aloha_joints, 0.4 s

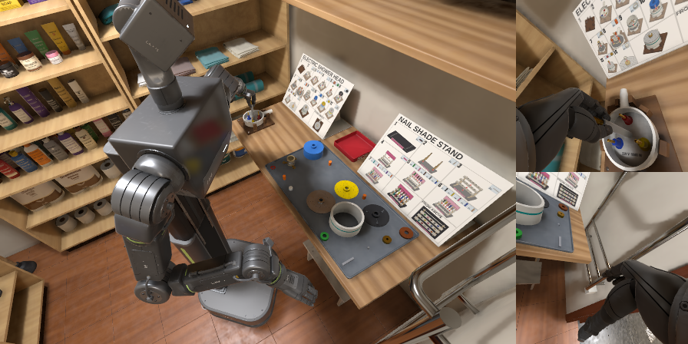R joints -17 18 -9 131 3 -75 19, 379 -200 139, 0 0 -100, 100 0 0, 81, tips 13 -10 103, 18 89 104, 3 90 105, -11 90 102, -24 88 86. L joints -48 14 75 90 47 -52 4, -25 681 127, -1 -1 -100, -29 -96 1, 6, tips 13 -31 105, 19 -48 106, 5 -50 106, -8 -34 52, -17 -33 47. Torso joints 931. Base. Camera 415 -419 925, -26 60 -75, 96 27 -11
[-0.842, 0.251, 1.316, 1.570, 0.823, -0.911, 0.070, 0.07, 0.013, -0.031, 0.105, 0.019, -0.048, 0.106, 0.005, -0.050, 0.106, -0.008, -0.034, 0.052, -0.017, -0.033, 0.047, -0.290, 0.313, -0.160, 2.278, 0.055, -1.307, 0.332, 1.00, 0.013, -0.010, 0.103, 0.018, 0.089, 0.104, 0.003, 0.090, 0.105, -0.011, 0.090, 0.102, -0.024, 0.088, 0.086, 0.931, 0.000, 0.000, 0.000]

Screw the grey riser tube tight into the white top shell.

[-0.890, 0.487, 1.364, 1.076, 1.612, -1.213, -1.339, 0.00, 0.015, -0.053, 0.095, 0.017, -0.036, 0.101, 0.004, -0.036, 0.099, -0.008, -0.034, 0.049, -0.018, -0.033, 0.044, -0.291, 0.312, -0.161, 2.279, 0.052, -1.307, 0.333, 1.00, 0.013, -0.010, 0.103, 0.018, 0.089, 0.104, 0.003, 0.090, 0.105, -0.011, 0.090, 0.102, -0.024, 0.088, 0.086, 0.931, 0.000, 0.000, 0.000]
